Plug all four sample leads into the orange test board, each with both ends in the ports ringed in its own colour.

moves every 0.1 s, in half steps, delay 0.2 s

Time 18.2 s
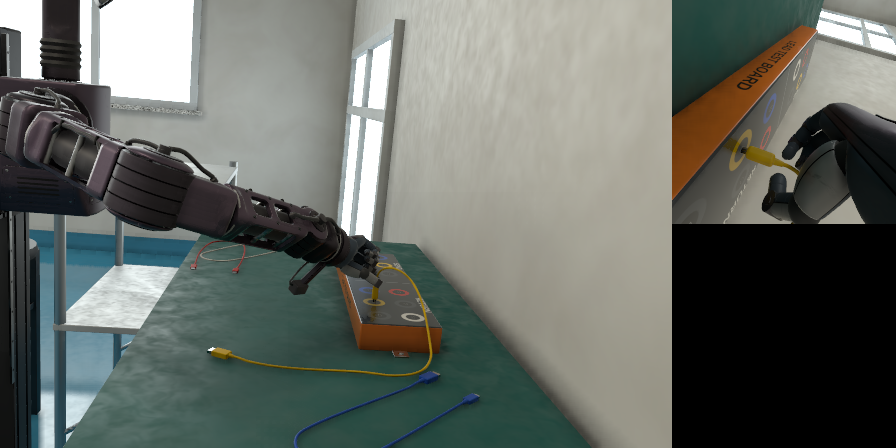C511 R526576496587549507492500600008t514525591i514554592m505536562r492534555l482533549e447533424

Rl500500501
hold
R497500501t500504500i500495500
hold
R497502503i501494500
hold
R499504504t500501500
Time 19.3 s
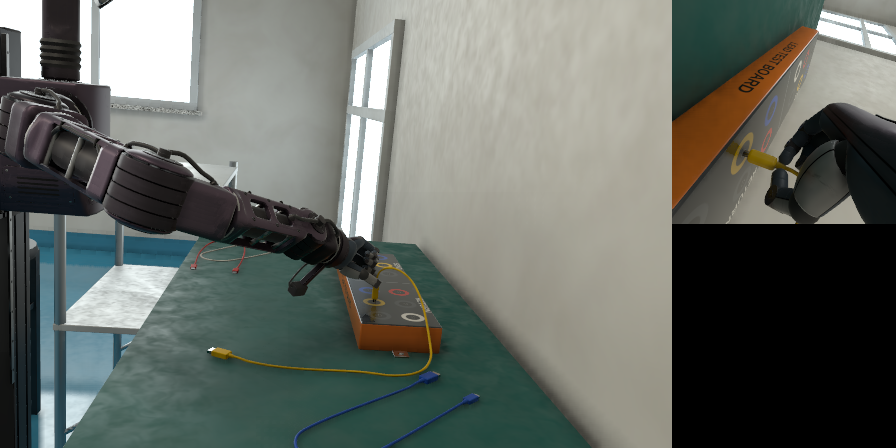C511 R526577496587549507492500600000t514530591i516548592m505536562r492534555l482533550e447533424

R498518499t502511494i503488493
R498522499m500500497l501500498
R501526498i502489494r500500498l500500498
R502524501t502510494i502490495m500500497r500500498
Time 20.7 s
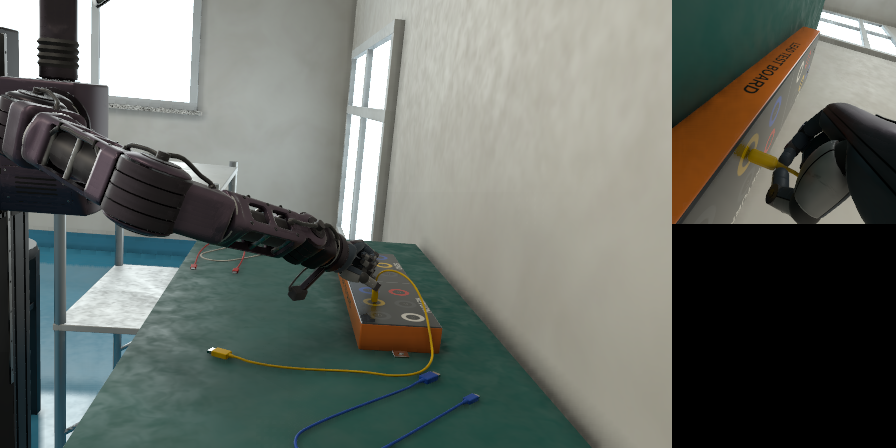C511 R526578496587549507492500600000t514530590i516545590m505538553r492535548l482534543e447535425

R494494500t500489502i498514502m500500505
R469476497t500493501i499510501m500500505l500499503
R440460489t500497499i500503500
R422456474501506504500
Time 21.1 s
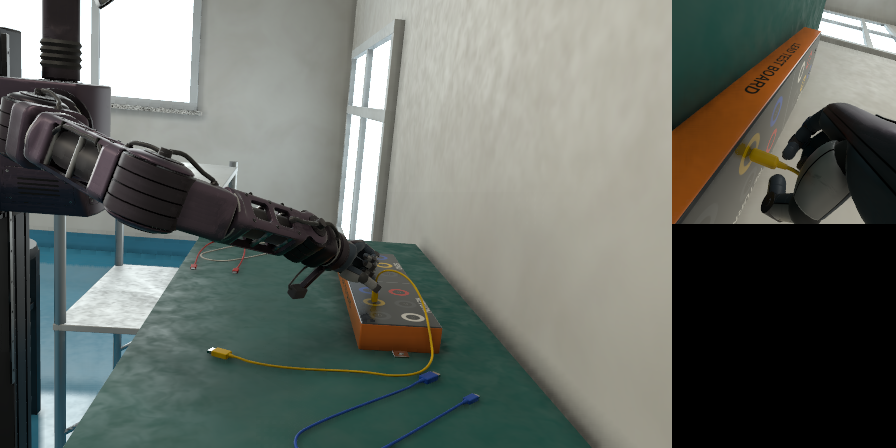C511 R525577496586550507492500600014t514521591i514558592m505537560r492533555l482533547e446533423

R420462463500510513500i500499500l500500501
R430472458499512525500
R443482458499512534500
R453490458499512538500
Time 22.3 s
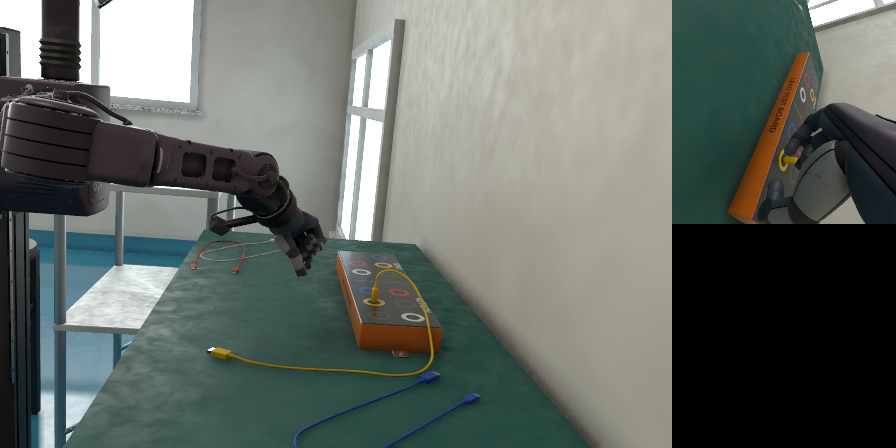C511 R494569473548587494511500599016t514519590i514559592m505536563r492534555l482533550e426519407

R471508462506512538500
R473510463507510539500
R474512465507510539500
R474516465508510537500
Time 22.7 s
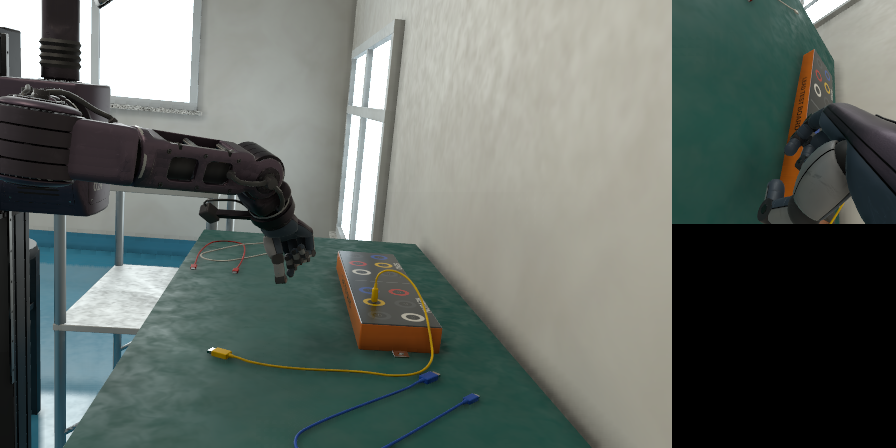C511 R486571464520598496520500598016t514519590i514559592m505536563r492534555l482533550e422520405

R475518468510510538500e496502499
R477520469510510538500e499500502
R478522471510510538500
R480526474510510538500
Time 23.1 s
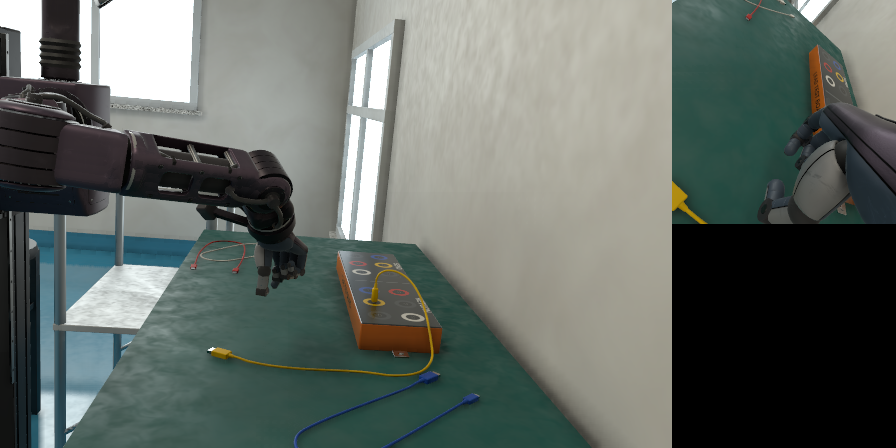C511 R481574457494600502527500596016t514519590i514559592m505536563r492534555l482533550e422520404

R479530476512510538500
R480538478513510536500
R483546481513510534500
R485554488510506527500
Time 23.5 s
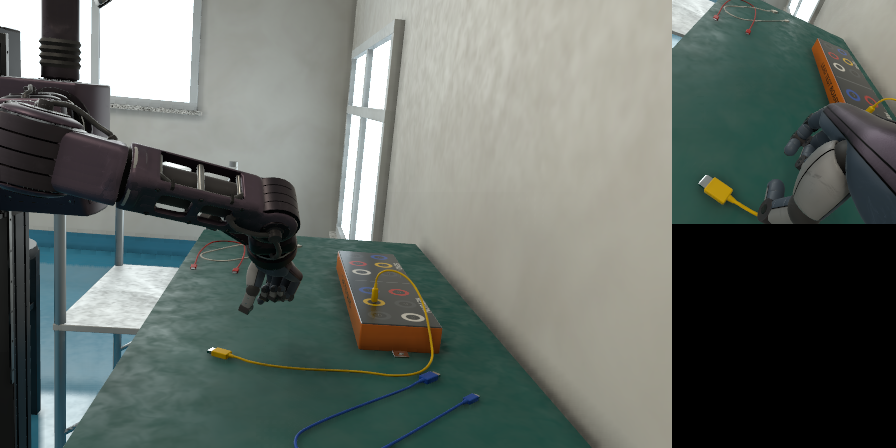C511 R476579452469594511533500594016t514519590i514559592m505536563r492534555l482533550e424523405

R487554495507504517500
R491536501
R496514501
hold
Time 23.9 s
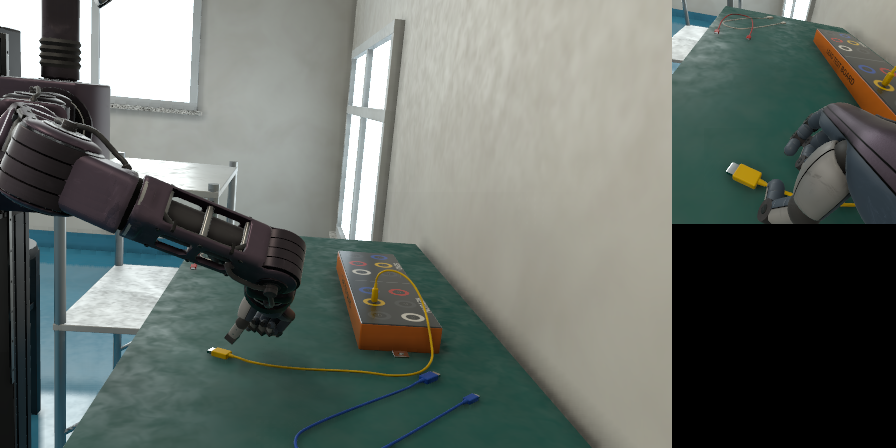C511 R473589450454587519537500593016t514519590i514559592m505536563r492534555l482533550e427527407

hold
hold
R484510509499500502500
R471520515499502502500
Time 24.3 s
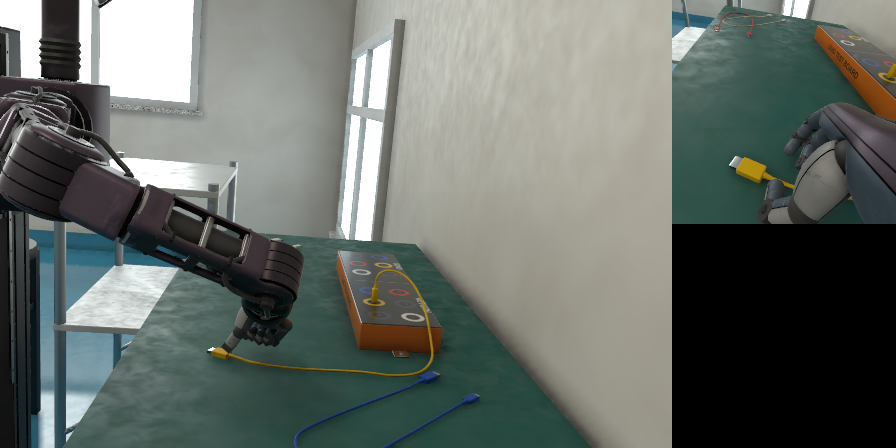C511 R473590450454587519537500593016t514519590i514559592m505536563r492534555l482533550e427528407

R467526516
R473524511500502500500
R482520509
R490514505
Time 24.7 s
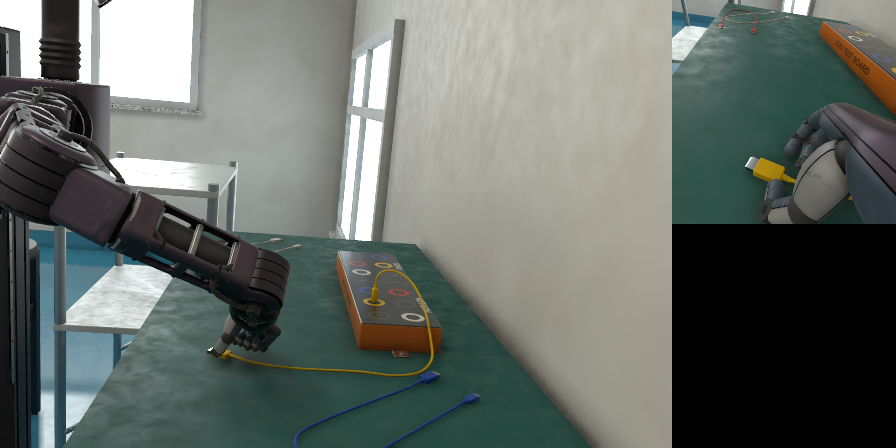C511 R467595452454587519538500592016t514519590i514559592m505536563r492534555l482533550e424529406

R494510504
R497506503
hold
hold
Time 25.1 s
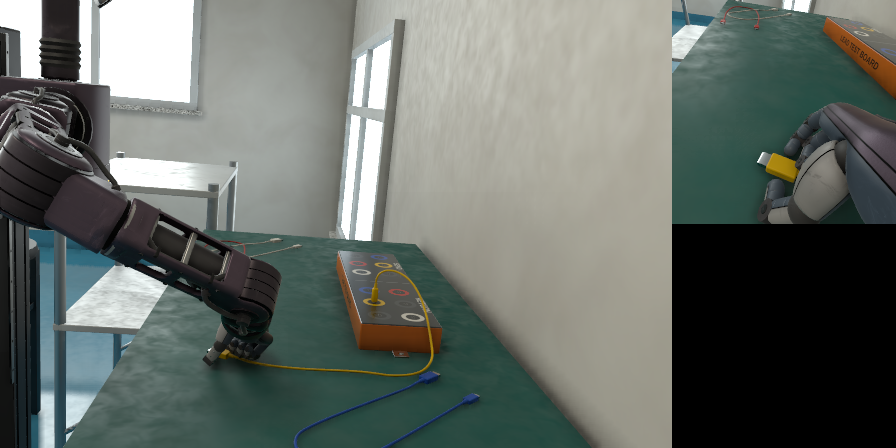C511 R466597453454586519539500592016t514519590i514559591m505536563r492534555l482533550e424529405

hold
R499502502t500505500i500495500
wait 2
Ri501495500
Rt500502500
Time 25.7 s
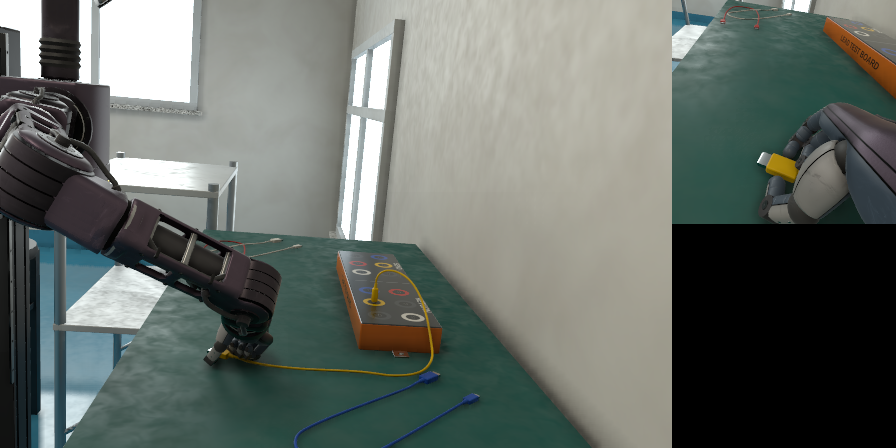C511 R466597453454587519539500592011t515522590i515555591m505536563r492534555l482533550e424530406

Rt500503500i501496500
Rt499503500i500495500
Rt499504498i500496498m500500499
Rt501515492i503486491m500500498r500501498l500501499
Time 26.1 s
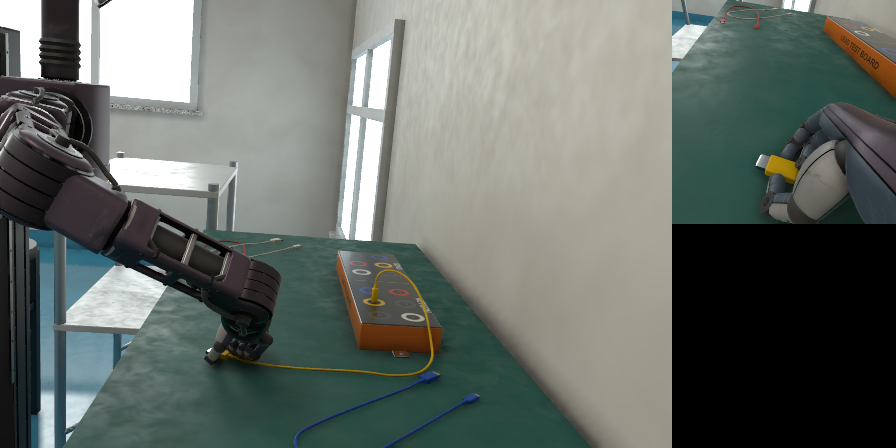C511 R466597453454587519539500592007t515524590i515551591m505536563r492534555l482533550e424530406

Rt503524485i505479483m500500497r500500497l501500498
Rt504527482i506476480m500500497l501500498
Rt504528481i507475479m500500497r500500498l501500498
Ri506475479m500500497r500500498l501500498
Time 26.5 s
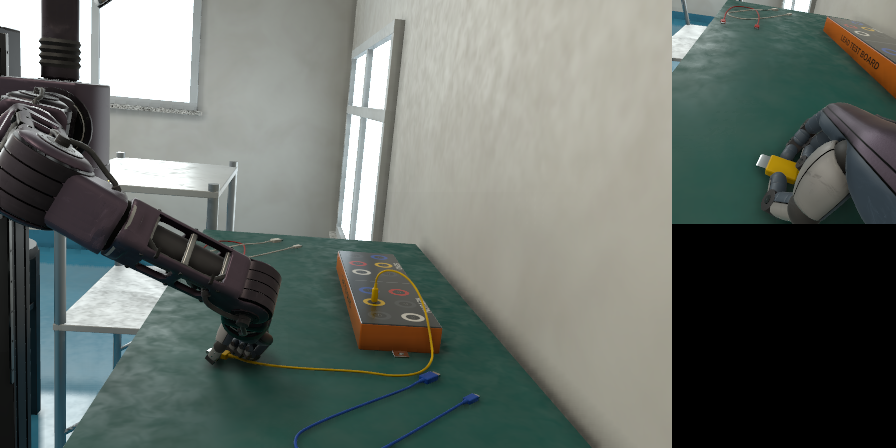C511 R466597453454587519539500592005t515525590i515550591m506537560r492534553l482533548e424530406

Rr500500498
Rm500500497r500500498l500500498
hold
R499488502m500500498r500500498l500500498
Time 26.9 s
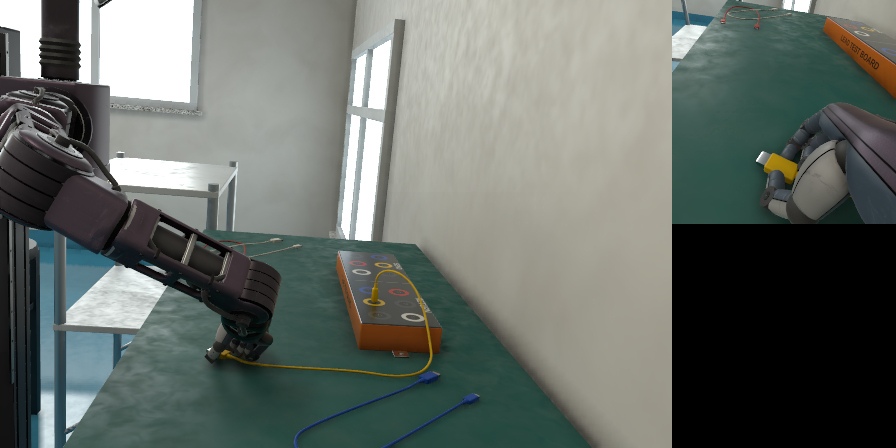C511 R466597453454587519539500592005t517526591i515551591m506537556r492534551l483533546e424530406

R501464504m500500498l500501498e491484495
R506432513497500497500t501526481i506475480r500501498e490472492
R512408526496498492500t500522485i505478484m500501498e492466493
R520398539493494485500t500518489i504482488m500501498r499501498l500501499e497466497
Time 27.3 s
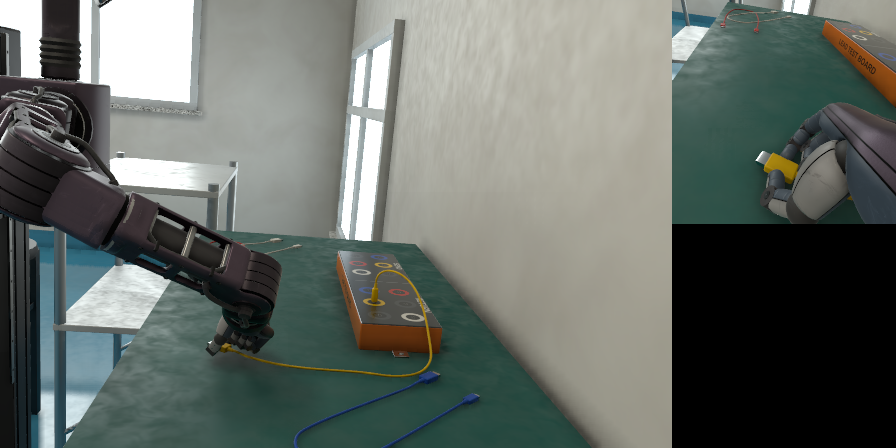C511 R466593453454587519539500592004t517526591i515551592m506537554r492534549l482534544e423528405

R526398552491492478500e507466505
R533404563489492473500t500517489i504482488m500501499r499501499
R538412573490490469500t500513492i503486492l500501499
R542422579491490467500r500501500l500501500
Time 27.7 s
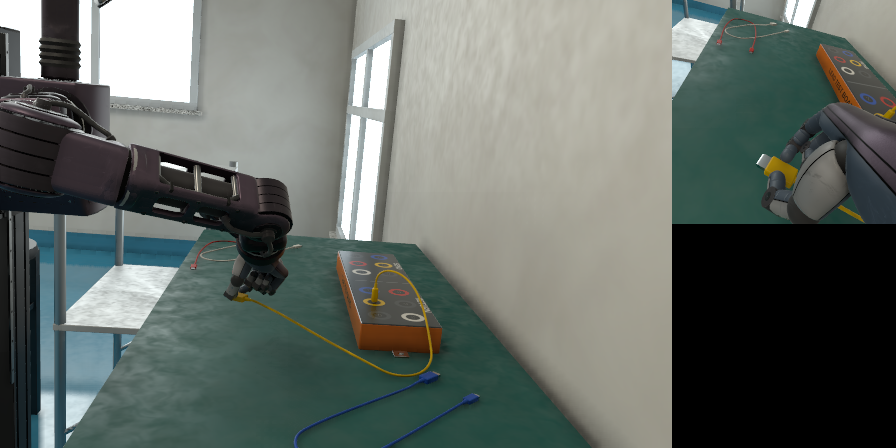C511 R471574461464592513535501594005t516526591i515550592m506538552r491535547l482535543e422522404

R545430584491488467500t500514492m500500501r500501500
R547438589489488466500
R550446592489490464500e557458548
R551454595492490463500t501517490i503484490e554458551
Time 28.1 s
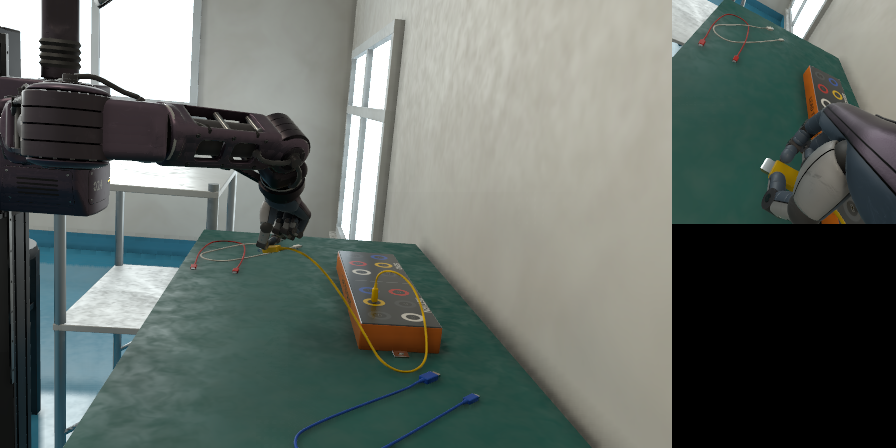C511 R481557478488599502527501596006t515525591i515550592m506538552r491536547l482536543e433513411

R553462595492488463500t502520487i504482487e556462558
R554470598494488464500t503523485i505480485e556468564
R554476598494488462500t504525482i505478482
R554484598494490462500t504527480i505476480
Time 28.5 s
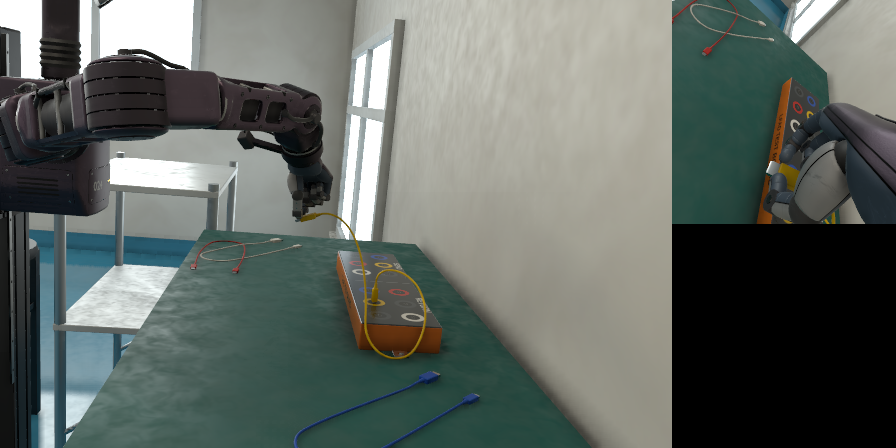C511 R493549497512599497520501598006t514526591i516550592m506538553r491536547l482536543e445505423

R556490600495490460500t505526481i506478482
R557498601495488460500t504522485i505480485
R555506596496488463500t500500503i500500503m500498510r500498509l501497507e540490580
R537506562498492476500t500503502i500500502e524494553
